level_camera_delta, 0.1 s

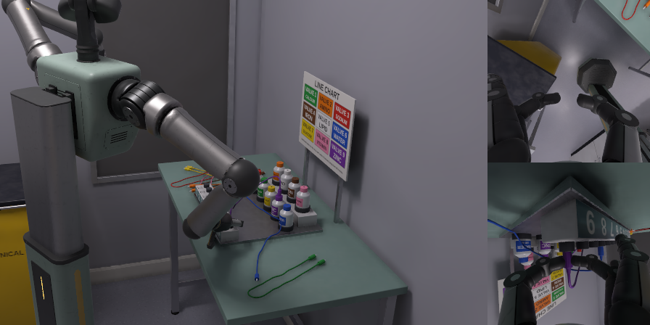R -19 915 1664, 36 43 83, -92 1 39, 7, tips 0 -14 129, 23 78 145, 0 10 132, -23 77 145. L -561 677 2101, 0 100 0, 74 0 -67, 23, tips 0 21 129, 23 -100 131, 0 -19 131, -23 -100 131. Base. Camera 993, 1 39 92, 100 -3 0

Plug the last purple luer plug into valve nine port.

R500500500500500500493t500504497i500499500m500493495r500500500 L500500500500500500501t500500500i500497497m500500500r500497497 B500500500
